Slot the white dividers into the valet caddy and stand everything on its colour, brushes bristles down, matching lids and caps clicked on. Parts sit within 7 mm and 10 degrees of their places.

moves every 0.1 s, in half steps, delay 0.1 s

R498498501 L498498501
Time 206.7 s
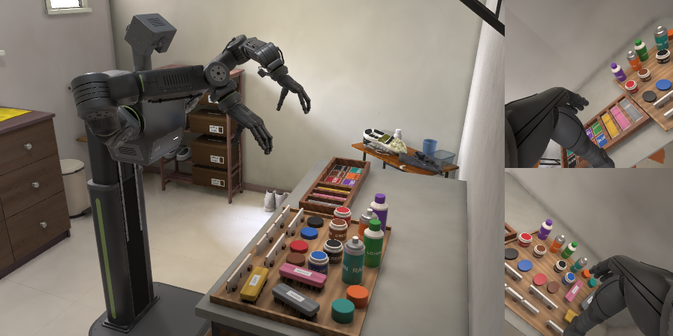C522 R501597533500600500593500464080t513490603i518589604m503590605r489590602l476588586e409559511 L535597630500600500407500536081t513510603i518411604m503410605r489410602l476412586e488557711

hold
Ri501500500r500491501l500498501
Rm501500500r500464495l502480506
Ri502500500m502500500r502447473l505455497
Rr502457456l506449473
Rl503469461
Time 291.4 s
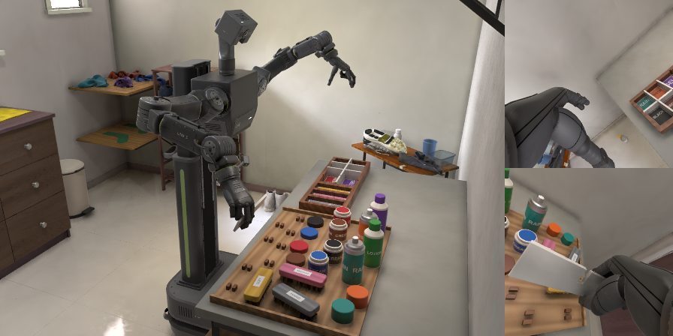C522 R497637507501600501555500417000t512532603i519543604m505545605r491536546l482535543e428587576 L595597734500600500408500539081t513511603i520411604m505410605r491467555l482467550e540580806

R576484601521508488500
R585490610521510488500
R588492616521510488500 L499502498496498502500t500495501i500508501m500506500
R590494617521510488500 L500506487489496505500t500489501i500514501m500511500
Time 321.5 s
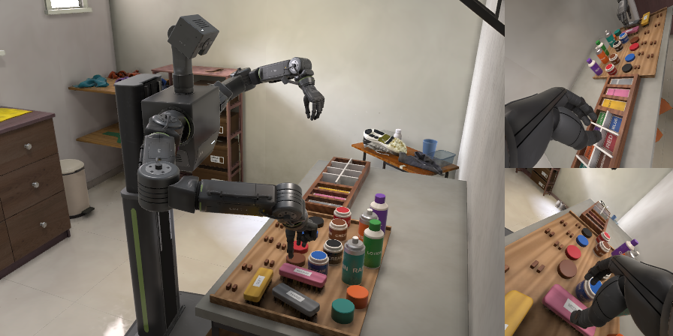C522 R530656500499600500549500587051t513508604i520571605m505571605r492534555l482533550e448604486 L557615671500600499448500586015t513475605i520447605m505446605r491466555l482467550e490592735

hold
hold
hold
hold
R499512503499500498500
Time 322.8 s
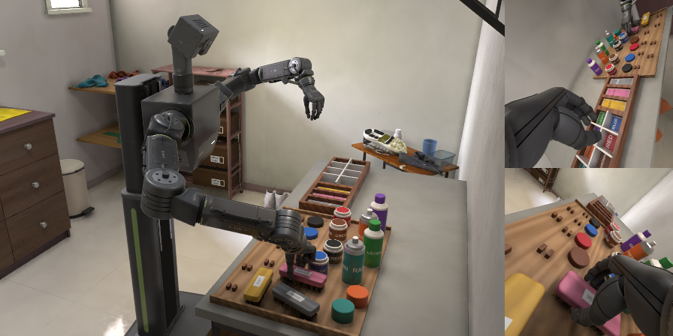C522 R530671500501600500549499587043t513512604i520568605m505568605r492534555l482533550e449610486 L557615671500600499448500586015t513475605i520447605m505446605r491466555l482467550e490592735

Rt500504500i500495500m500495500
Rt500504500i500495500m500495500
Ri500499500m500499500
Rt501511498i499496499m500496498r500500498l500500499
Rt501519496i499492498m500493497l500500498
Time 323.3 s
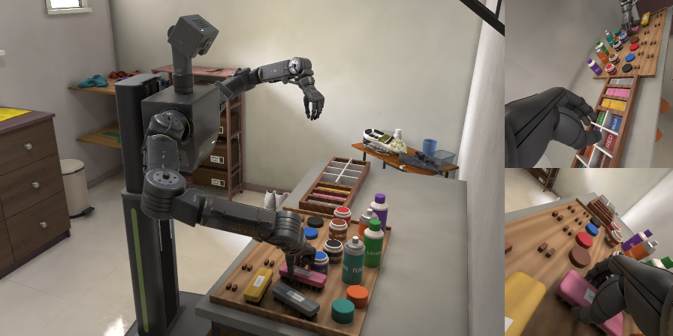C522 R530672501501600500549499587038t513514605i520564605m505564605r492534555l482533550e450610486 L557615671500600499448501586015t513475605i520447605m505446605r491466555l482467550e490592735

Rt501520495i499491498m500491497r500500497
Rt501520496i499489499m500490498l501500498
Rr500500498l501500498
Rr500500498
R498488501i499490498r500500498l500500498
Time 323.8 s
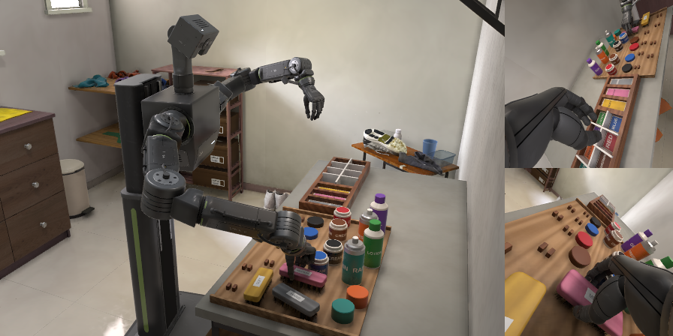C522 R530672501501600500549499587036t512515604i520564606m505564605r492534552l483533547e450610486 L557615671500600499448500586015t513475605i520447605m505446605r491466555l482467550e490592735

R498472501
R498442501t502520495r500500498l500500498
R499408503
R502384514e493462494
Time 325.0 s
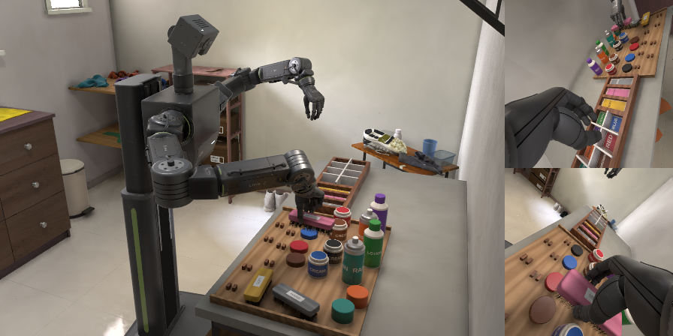C522 R538644527500600499547500588036t513515604i520564605m505564605r492535547l482535543e456603487 L557615671500600500448500586015t513475605i520447605m505446605r491466555l482467550e490592735

R539516639502496499500
R537516640502496499500
R536516638
R536516638502496499500
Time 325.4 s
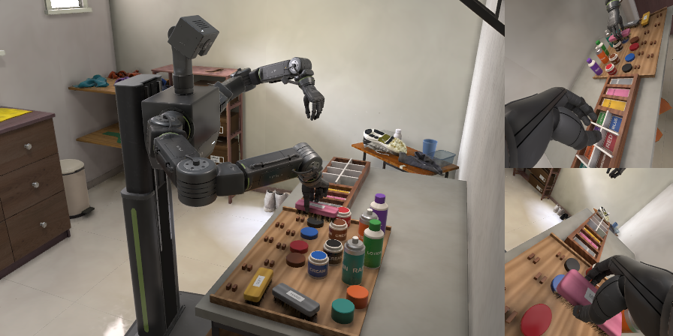C522 R544647549500600500545500589036t513515604i520564605m505564605r491536547l482535543e469604491 L557615671500600500448500586015t513475605i520447605m505446605r491466555l482467550e490593735

R538518637e596510563
R538518637500496500500e595508570
R539518639e595506579
R538518637500496500500e591504585
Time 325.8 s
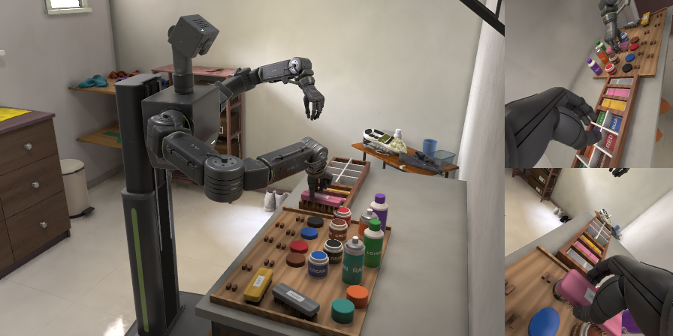C522 R551650571499600500543500590036t513515604i520564605m505564605r491536547l482535543e484606500 L557615671500600499448500586015t513475605i520447605m505446605r491466555l482467550e490592735

R538518637
R538518637501496497500
R538518637
R537520635501496497500
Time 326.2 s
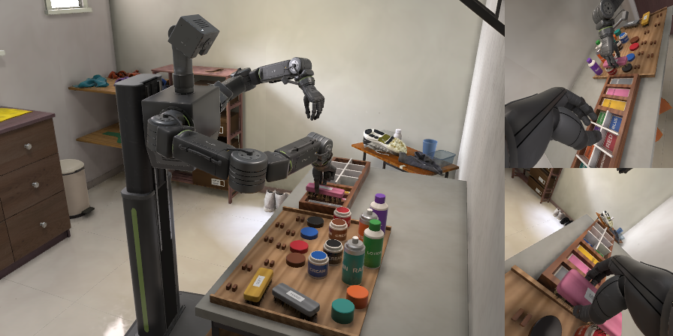C522 R558654596499600500541501591036t513515604i520564605m505564605r491536547l482535543e501608519 L557615671500600499448500586015t513475605i520447605m505446605r491466555l482467550e490592735

R538522632e560512618
R533526617e547512608
R525528590501498497500e532512587
R516524557
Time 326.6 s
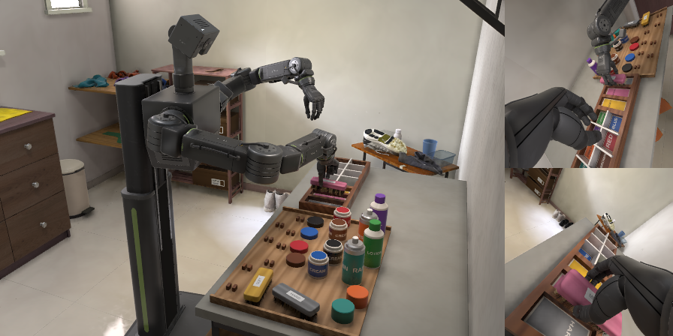C522 R564658616499600500540501592036t513515604i520564605m505564605r491536547l482535543e509609536 L557615672500600499448501586015t513475605i520447605m505446605r491466555l482467550e490592735

R507516528
hold
hold
hold
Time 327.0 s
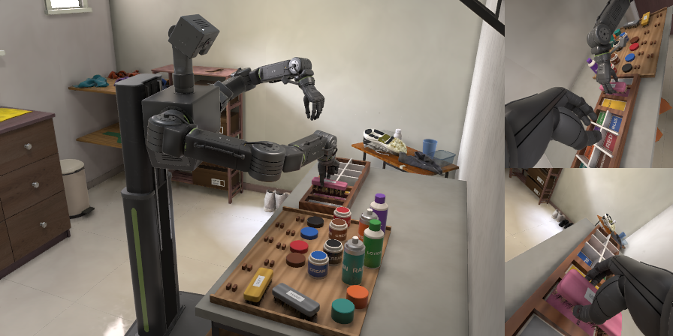C522 R565660619500600500539500592036t513515604i520564605m505564605r491536547l482535543e510610540 L557615671500600499448501586015t513475605i520447605m505446605r491466555l482467550e490592735

hold
hold
R498498496
R497498495
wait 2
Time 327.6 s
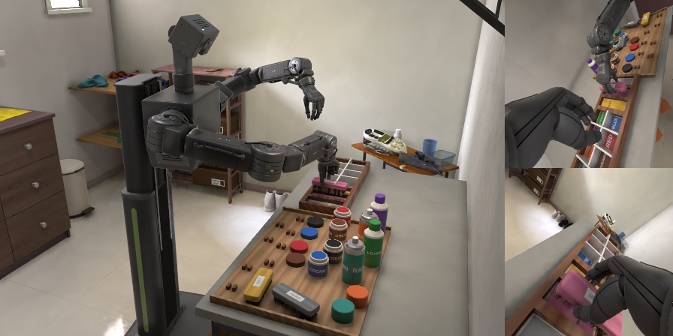C522 R565660619500600500539500592036t513515604i520564605m505564605r491536547l482535543e510611540 L557615671500600499448501586015t513475605i520447605m505446605r491466555l482467550e490592735

hold
hold
R496508497501500497500
R495520498499500494500
R495530498
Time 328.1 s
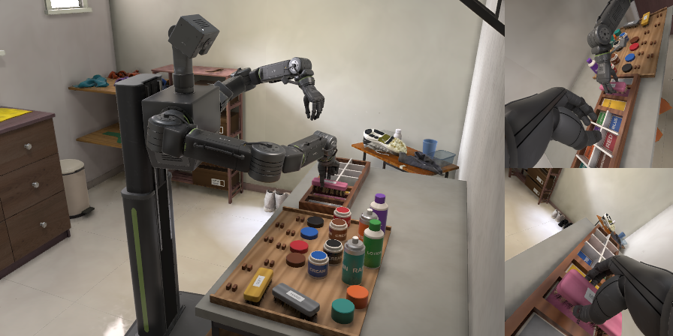C522 R565660619501600500539499592036t513515604i520564605m505564605r491536547l482535543e510611539 L557615672500600499448501586015t513475605i520447605m505446605r491466555l482467550e490592735

R496534500
R497530499
R497524499t501515497i500492499m499492498
Rt500505500i500497500m500497500
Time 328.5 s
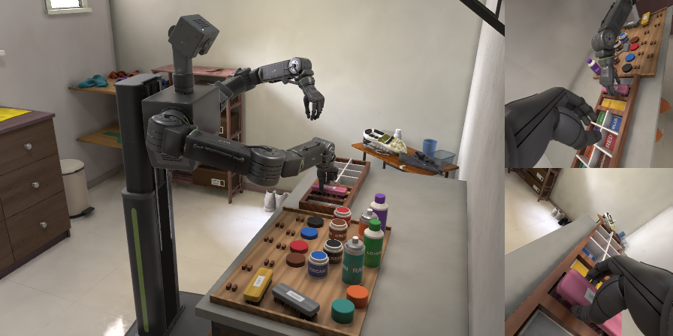C522 R565666619503600500539499592036t513515604i520564605m505564605r491536547l482535543e509614540 L557615671500600499448501586015t513475605i520447605m505446605r491466555l482467550e490592735

R497504499t500499500i500501500m500501500
Rt500499500i500501500m500501500
Rt500499500i500502500m500502500
Rt500498500i500503500m500503500
Rt500494500i500506500m500505500r500499501l500499501
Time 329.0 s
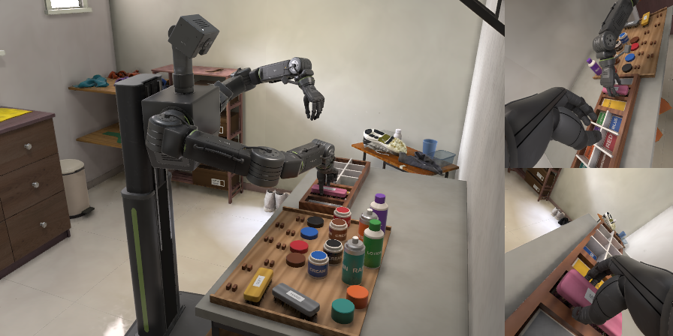C522 R565667619503600500539499592040t513513605i520566606m505566606r491536547l482535543e509614540 L557615671500600499448501586015t513475605i520447605m505446605r491466555l482467550e490592735

Rm500505500r500498503
Rr500499505l500498504
Rt500499500
R497488499r500500502
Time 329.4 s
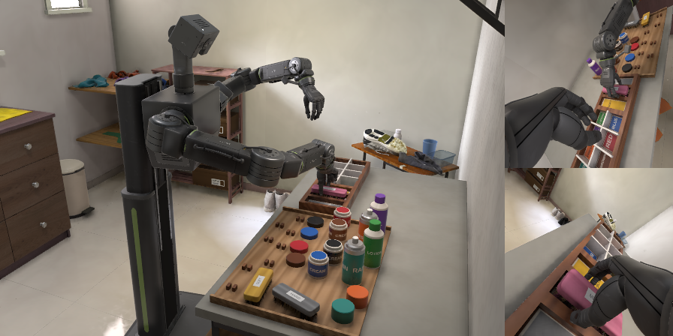C522 R565667619503600500539499592051t512507605i520571606m505571606r491534551l481533546e509614540 L557615671500600499448501586015t513475605i520447605m505446605r491466555l482467550e490592735

R497472499r500501503l501499502
R496452491t500499500i500501500m500501500l501499502
R492432477r500500502
R484428448500502500500r500500501l501500501e489460450
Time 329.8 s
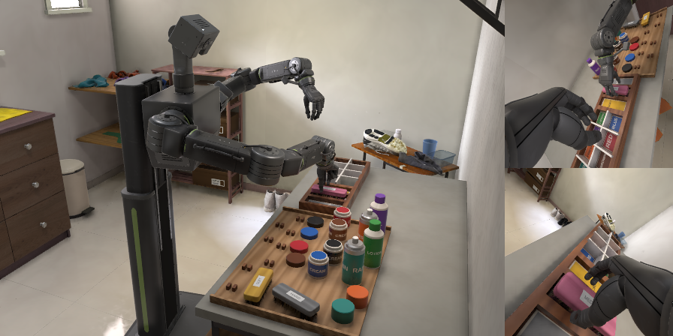C522 R565663619503600500539499592052t512507605i520572606m505572606r491535554l482532548e509613539 L557615672500600499448501586015t513475605i520447605m505446605r491466555l482467550e490592735

R474438413500504500500t500499500r500500501e472462418
R469456382500508500500r500500501l500501501
R462476363501510502500
R461490357501512502500r500499501
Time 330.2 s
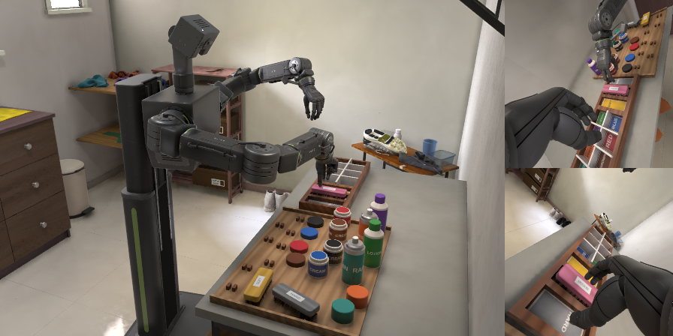C522 R560653602503600500543499590053t512506605i520572606m505572606r491534555l482533549e504607523 L557615671500600499448501586015t513475605i520447605m505446605r491466555l482467550e490592735

R459500353501512502500l500500501
R459504353499512503500e415498401
R459504353499510503500e413496410
R459504353499510503500e411492418
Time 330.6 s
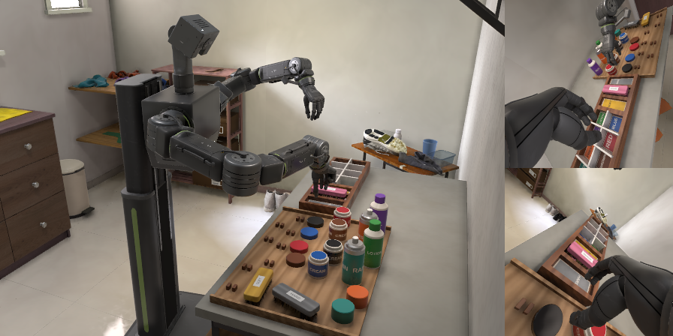C522 R555653582503600500548499588053t512506605i520572606m505572606r491534556l482533550e494607510 L557615671500600499448501586015t513475605i520447605m505446605r491466555l482467550e490592735

R459504353499510503500
R459504353499510503500
R459504353501510502500
R459504353501510502500
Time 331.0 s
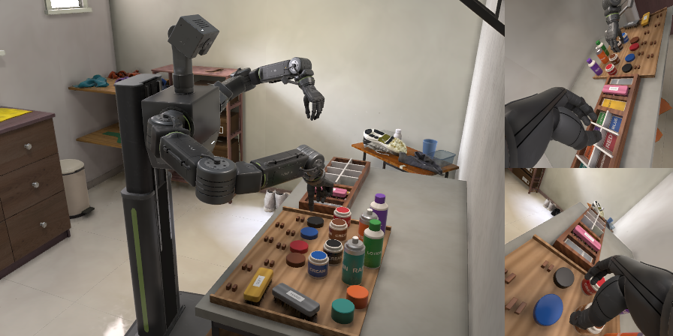C522 R548654556502600500553499585053t512506605i520572606m505572606r491534556l482533550e475606495 L557615671500600499448501586015t513475605i520447605m505446605r491466555l482467550e490592735

R460504355500512500500
R460504355498512501500
R460504355498510501500e420488471
R460504355499510503500
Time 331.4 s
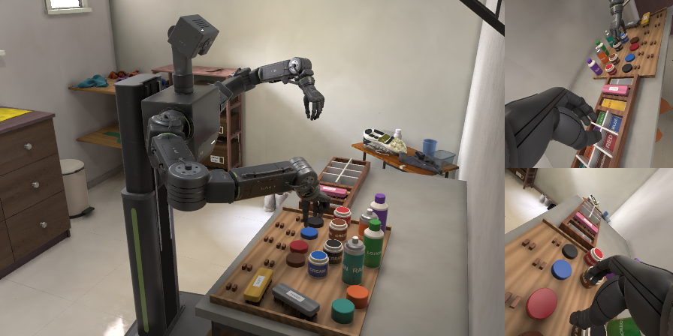C522 R543654536502600500558499581053t512506605i520572606m505572606r491534556l482533550e463606490 L557615671500600499448501586015t513475605i520447605m505446605r491466555l482467550e490592735

R460504355501510502500
R461504357501510502500
R461504357501510502500
R461502357498512501500
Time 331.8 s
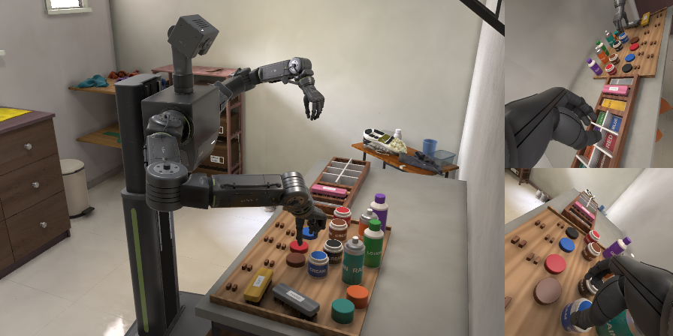C522 R537655510501600501563499578053t512506605i520572606m505572606r491534556l482533550e450605486 L557615671500600499448501586015t513475605i520447605m505446605r491466555l482467550e490592735

R461504357498512501500
R461504357498512501500
R460508360499512503500
R465512375498510501500
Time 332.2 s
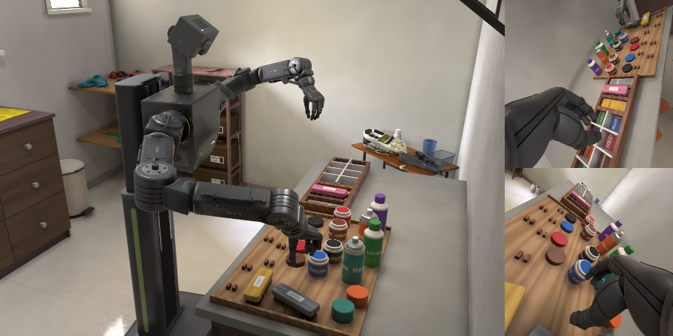C522 R531656489501600500567499574053t512506605i520572606m505572606r491534556l482533550e446605485 L557615671500600499448501586015t513475605i520447605m505446605r491466555l482467550e490592735

R472518403e509500500
R482518438
R490512469
hold
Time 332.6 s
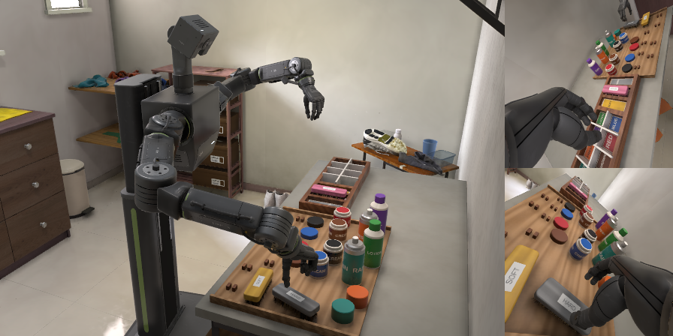C522 R527659474500600500570500572053t512506605i520572606m505572606r491534556l482533550e446605485 L557615671500600500448500586015t513475605i520447605m505446605r491466555l482467550e490592735

R497500499500500500500
hold
hold
R501514502
R502530504500502500500
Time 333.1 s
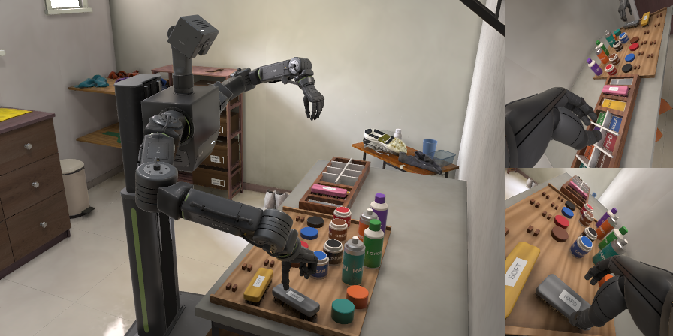C522 R527659473500600500570500572053t512506605i520572606m505572606r491534556l482533550e447605485 L557615671500600499448500586015t513475605i520447605m505446605r491466555l482467550e490592735

R502546504
R501554502
R498554501
R498546501t500502500i500498500m500497500
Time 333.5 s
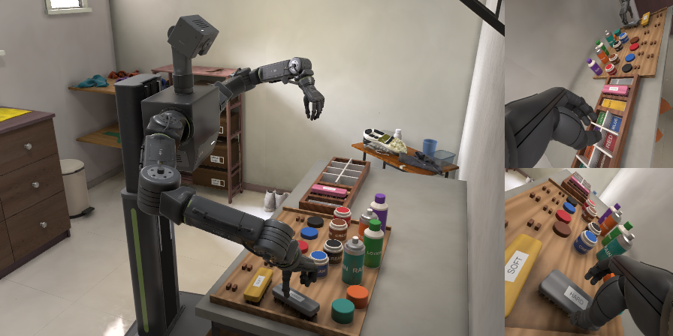C522 R528666473500600500570500571053t512506605i520572606m505572606r491534556l482533550e448607486 L557615671500600499448500586015t513475605i520447605m505446605r491466555l482467550e490592735

R498532501t500504500i500496500m500495500
R498518501t500504500m500495500
Rt500504500i500496500m500495500
Rt500504500i500495500m500494500
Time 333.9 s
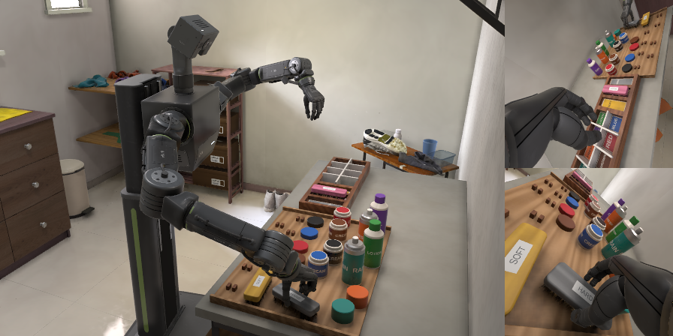C522 R528672473500600500570500571044t513510605i520568606m505567606r491534556l482533550e449609486 L557615671500600500448500586015t513475605i520447605m505446605r491466555l482467550e490592735

Rt500504500i500495500m500494500
Rt500504500i500495500m500494500
Rt500499500i500494500m500500499
Ri500494500
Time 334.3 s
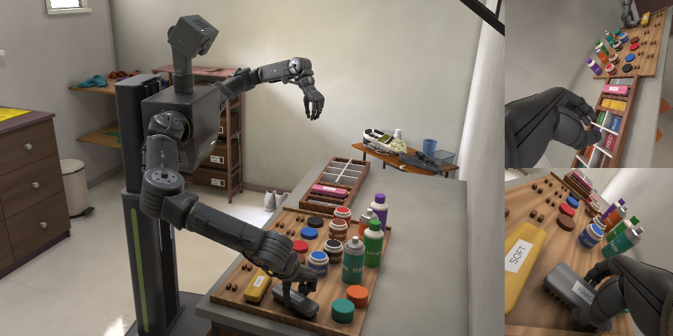C522 R527672473500600500570500571038t513511605i520562606m505562606r491534556l482533550e449609486 L557615671500600499448500586015t513475605i520447605m505446605r491466555l482467550e490592735

Rt500506499i500498499m500496499
Rt501516498i499496499m500492499r500500498l500500498
Rt502523496i499493498m500489498l501500498
Ri499491498m500490497r500500497
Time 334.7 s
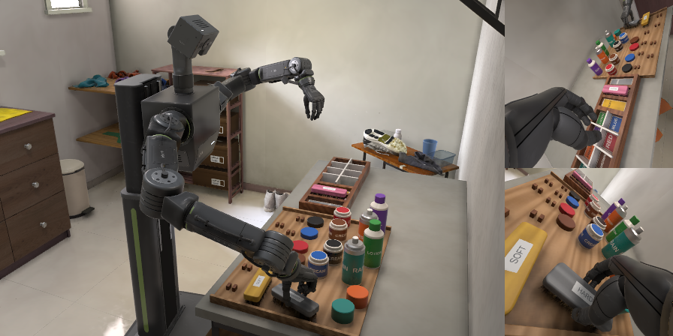C522 R527672473500600500570500571036t513512605i520562605m505561605r492534555l482533549e449609486 L557615671500600499448500586015t513475605i520447605m505446605r491466555l482467550e490592735

Rt502521495i499489497m500488496l501501498
Rr500500498
R499500503i499490498r500500498l500500498
R498498505t501521496r500500498l500500498
hold
R499498503r500500498l500500498
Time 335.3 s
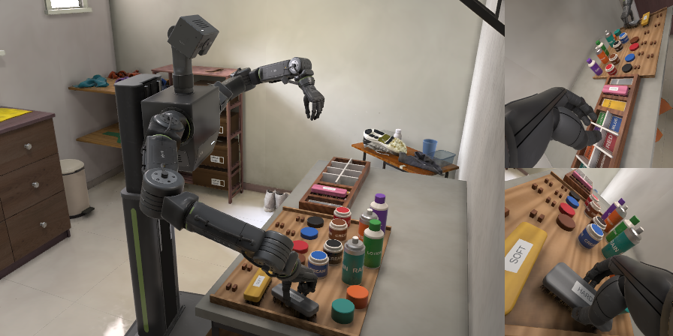C522 R527672474500600500570500571036t513512604i520561605m506561605r492534551l482533546e449609486 L557615671500600500448500586015t513475605i520447605m505446605r491466555l482467550e490592735

hold
Rt501522495r500501498l500501498
hold
R498488501
R496470502
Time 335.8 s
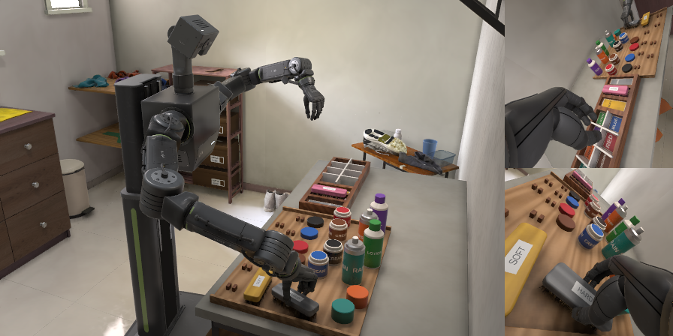C522 R528672474500600500570500571036t513513604i520561605m506561605r492534548l482534543e449609486 L557615671500600500448500586015t513475605i520447605m505446605r491466555l482467550e490592735

R501442511t502521496r500501499l500501499
R506410526
R514396553500498500500
R521402583500494500500
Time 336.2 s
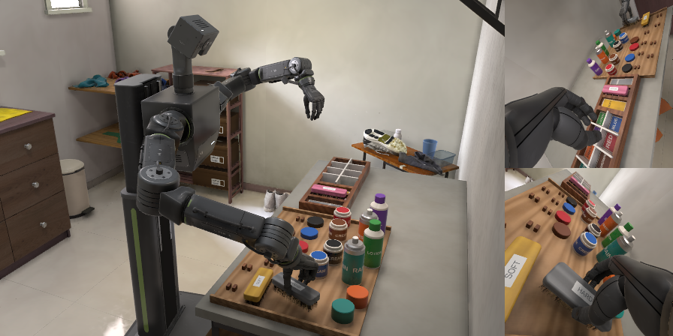C522 R528660477500600500570500571036t513512604i520561605m506561605r492535548l482535542e446606485 L557615671500600500448500586015t513475605i520447605m505446605r491466555l482467550e490592735

R528426611500490500500e504480498
R534454628500488500500e518486500
R536476638500486500500e526492503
R536490642502486499500
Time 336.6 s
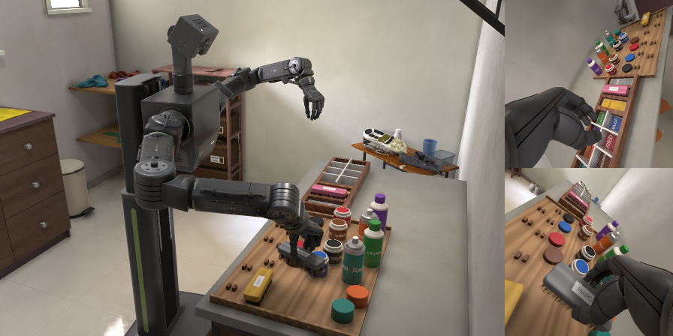C522 R534651495500600499566501575036t513512604i520561605m506561605r492535547l482535542e447603485 L557615671500600500448500586015t513475605i520447605m505446605r491466555l482467550e490592735

R537496644502488499500
R537500644502488499500
R537500644502488499500
R537500644502488499500e571508519
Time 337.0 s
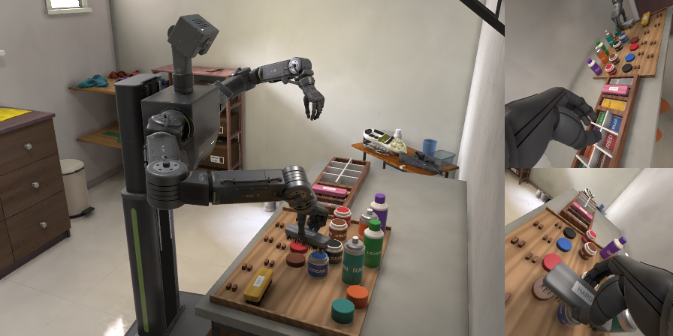C522 R539651516500600500561500579036t513512604i520561605m506561605r492535547l482535542e452604486 L557615671500600500448500586015t513475605i520447605m505446605r491466555l482467550e490592735

R537500644500488500500e578506525
R537498644500488500500e585504531
R537498644500488500500e588504536
R537498644502488499500e591504543
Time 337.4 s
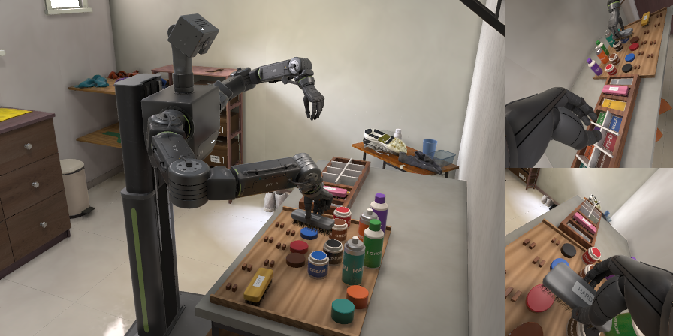C522 R546651539500600499556501583036t513512604i520561605m506561605r492535547l482535542e464605490 L557615671500600500448500586015t513475605i520447605m505446605r491466555l482467550e490592735

R536500642502488499500e595504552
R536500642502488499500e594506559
R536500642502488499500e597506569
R538498641501488497500e596500576
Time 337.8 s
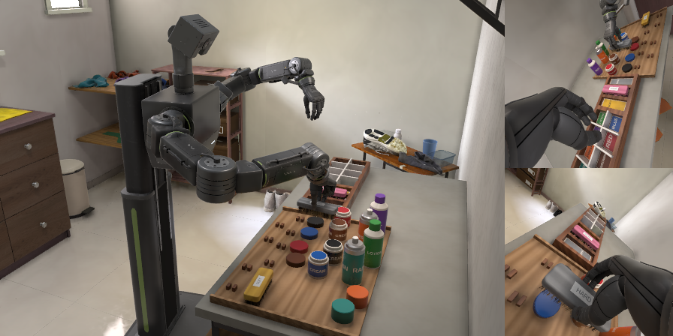C522 R553651564499600500549500587036t513512604i520561605m506561605r492535547l482535542e483606500 L557615671500600500448500586015t513475605i520447605m505446605r491466555l482467550e490592735

R536500642501488497500
R538502641499488498500
R535510640500488500500
R535522634502488499500
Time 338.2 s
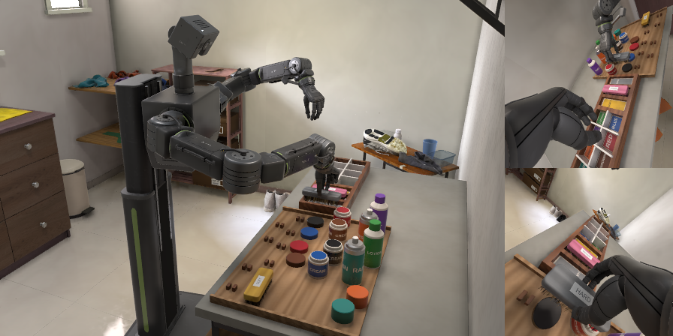C522 R559652587499600499543501590036t513512604i520561605m506561605r492535547l482535542e498606514 L557615671500600500448500585015t513475605i520447605m505446605r491466555l482467550e490593735

R529534612502490499500
R519542577e536520567
R511538541e519514540
R502526514e505510515
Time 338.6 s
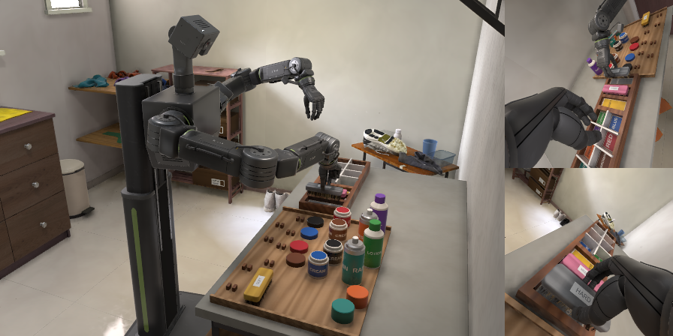C522 R563657602499600500539500592036t513512604i520561605m506561605r492535547l482535542e504609525 L557615672500600499448501586015t513475605i520447605m505446605r491466555l482467550e490593735

hold
hold
hold
hold
hold
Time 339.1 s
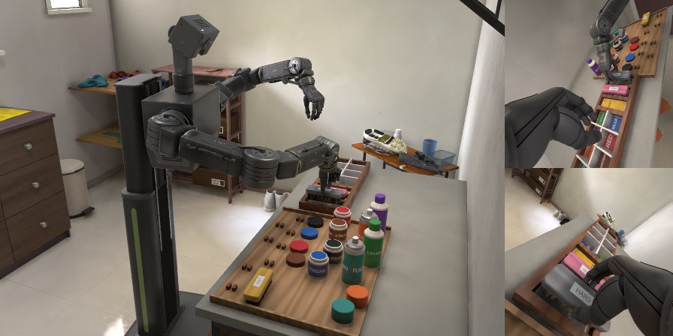C522 R563660603500600500539500592036t513512604i520561605m506561605r492535547l482535542e505610527 L557615671500600499448501586015t513475605i520447605m505446605r491466555l482467550e490592735

hold
R496496497
hold
hold
R498498496
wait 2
Rt501522496i499491499m499488496r500501499
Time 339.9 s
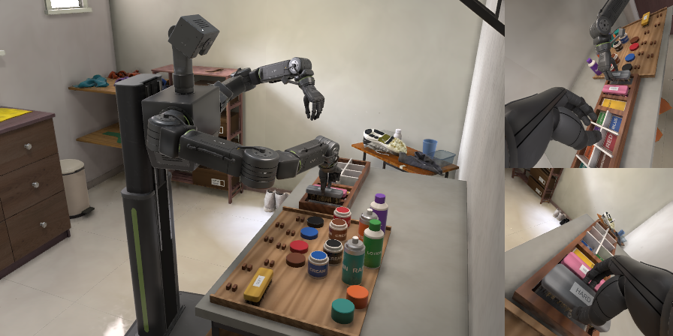C522 R563659603500600500539500592036t513512604i520561605m506561605r492535547l482535542e505610527 L557615671500600499448501586015t513475605i520447605m505446605r491466555l482467550e490592735

R497504499501500497500
R498512501503502496500
R498522501505502496500
R500530500
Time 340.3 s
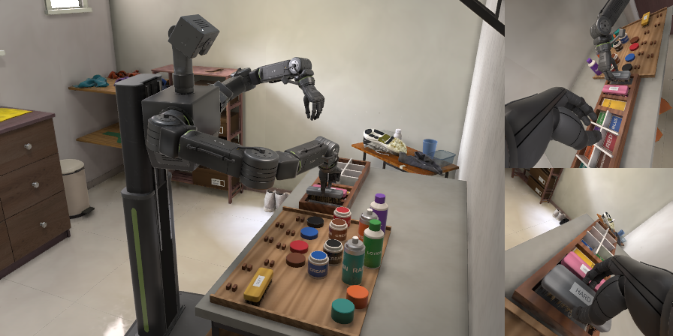C522 R563661603501600501540499592036t513512605i520561606m506561605r492536547l482535542e505611527 L557615671500600499448501586015t513475605i520447605m505446605r491466555l482467550e490592735

R499530498
R499526498
R497516499t500511499i500495499m499494498
Rt501500500i500499500m500499500
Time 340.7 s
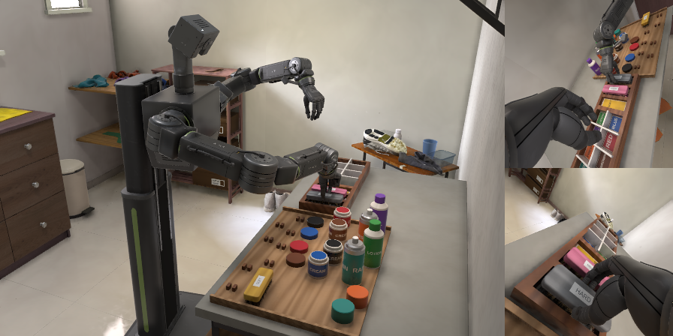C522 R564665603502600502540497592036t513512605i520561606m506561605r492536547l482535542e504613527 L557615671500600499448501586015t513475605i520447605m505446605r491466555l482467550e490592735

R497502499t500499500i500501500m500501500
Rt500499500i500502500m500502500
Rt500499500i500503500m500502500
Rt500498500i500503500m500503500
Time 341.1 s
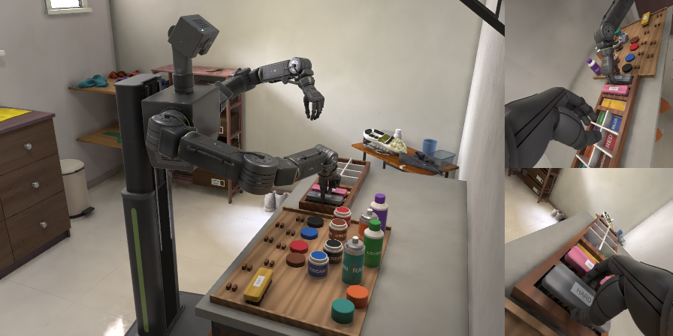C522 R564666603502600502540497592039t513510605i521562606m506562605r492536547l482535542e504614527 L557615672500600499448501586015t513475605i520447605m505446605r491466555l482467550e490592735

Rt500496500i500507500m500506500r500499503l500499503
Rt500498500m500506500
Rt500501500i499503500r500498506l501498505
Rl500499502
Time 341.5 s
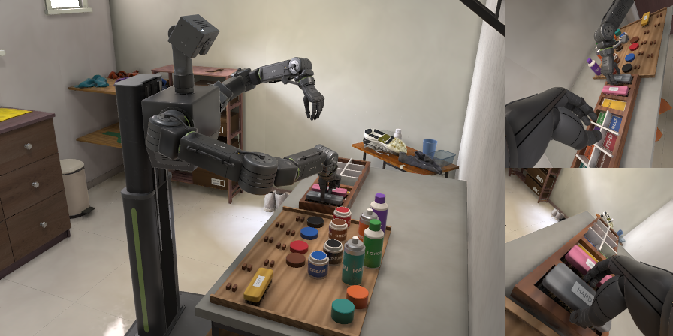C522 R564666603502600502540497592048t513507605i521569606m505568605r492535549l481534544e504614527 L557615671500600499448501586015t513475605i520447605m505446605r491466555l482467550e490592735

R497496499r500500503l501498503
R497482499r500500502
R496464497t500497500i500503499m500503500
R491442485r500500502l500500501
